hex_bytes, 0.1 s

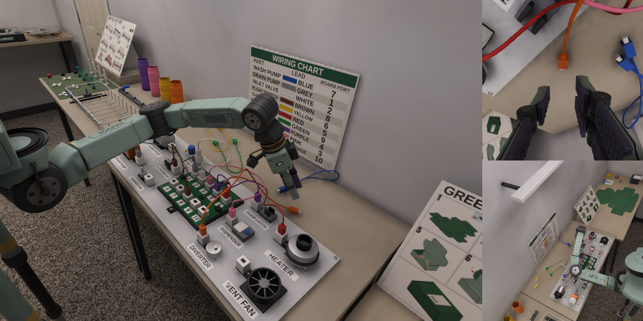R 159 496 590, 43 90 -3, 5 1 100, 30. Base. Camera 1450, 2 57 82, 100 -3 0

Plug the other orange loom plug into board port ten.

80B7FE81280A7F0804BF9800800800
